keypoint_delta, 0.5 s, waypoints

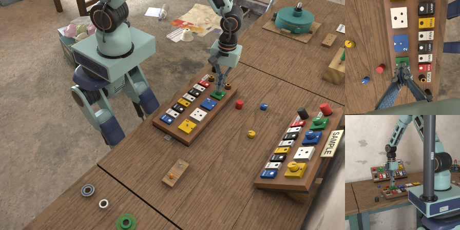R 195 700 796, 1 100 0, -90 1 44, 0. Base. Camera 777, 1 74 68, 100 -2 0

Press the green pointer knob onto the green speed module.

R501485500534500483462500518 B500500500
